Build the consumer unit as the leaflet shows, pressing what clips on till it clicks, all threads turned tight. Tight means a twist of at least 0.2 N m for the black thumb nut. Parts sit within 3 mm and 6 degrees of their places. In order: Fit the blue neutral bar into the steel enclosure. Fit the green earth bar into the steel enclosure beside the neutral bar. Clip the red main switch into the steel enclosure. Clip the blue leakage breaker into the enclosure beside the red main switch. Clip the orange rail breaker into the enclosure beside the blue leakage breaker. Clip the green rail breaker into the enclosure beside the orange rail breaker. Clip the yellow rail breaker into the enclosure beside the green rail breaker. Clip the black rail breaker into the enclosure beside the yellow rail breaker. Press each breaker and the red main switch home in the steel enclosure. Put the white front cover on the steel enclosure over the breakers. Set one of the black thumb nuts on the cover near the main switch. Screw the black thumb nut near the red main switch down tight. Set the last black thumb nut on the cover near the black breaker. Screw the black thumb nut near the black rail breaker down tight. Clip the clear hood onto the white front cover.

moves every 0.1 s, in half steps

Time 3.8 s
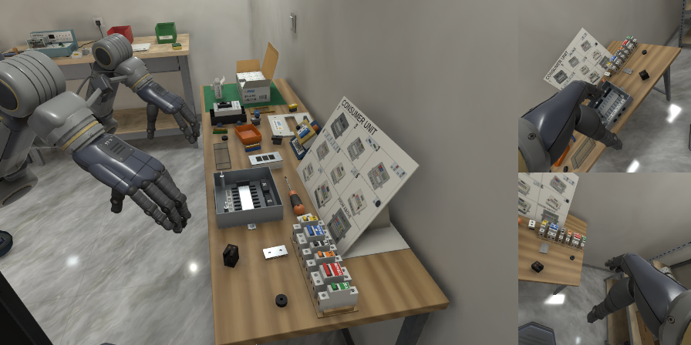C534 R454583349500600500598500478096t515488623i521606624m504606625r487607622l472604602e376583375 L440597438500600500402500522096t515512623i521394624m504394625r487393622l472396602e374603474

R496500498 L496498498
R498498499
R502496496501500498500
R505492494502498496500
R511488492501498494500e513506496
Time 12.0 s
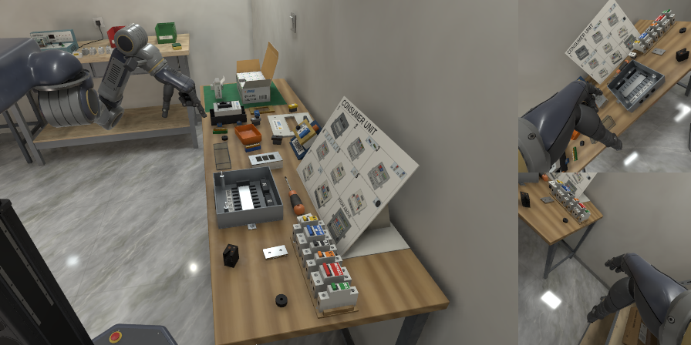C534 R460608282500600500592500539096t515488623i521606624m504606625r487607622l472604602e373605262 L442597478499600500400499504072t515512623i516395624m506457575r490460566l478461559e370604499

B524558554
B524556552
B522552548
B519546543
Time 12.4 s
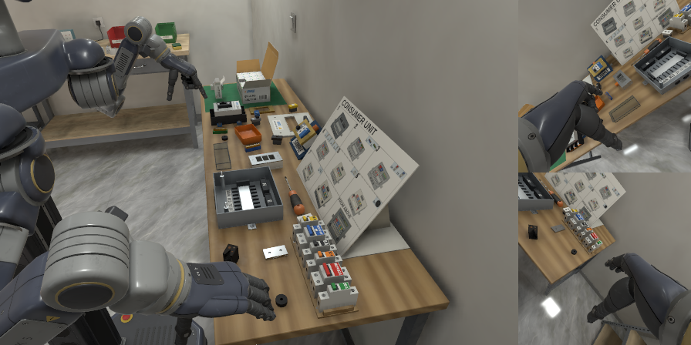C534 R485607322500600500585500553096t515488623i521606624m504606625r487607622l472604602e403605290 L437597514499600500401499489072t515512623i516395624m506457575r490460566l478461559e363603523

B516538536
B512528526
B508517516
hold
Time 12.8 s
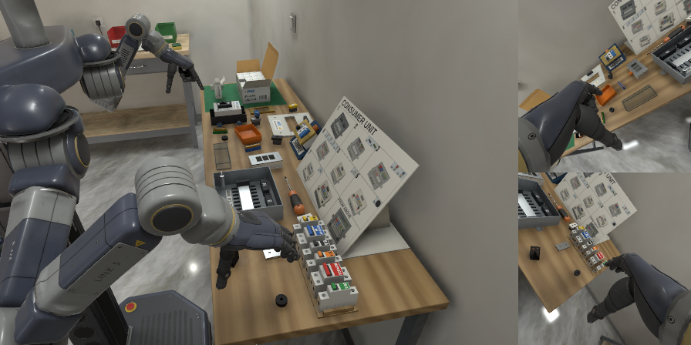C534 R494607342500600499581500558096t515488623i521606624m504606625r487607622l472604602e417605306 L432597530500600499402500482072t515512623i516395624m506457575r490460566l478461559e357603536

hold
hold
hold
hold
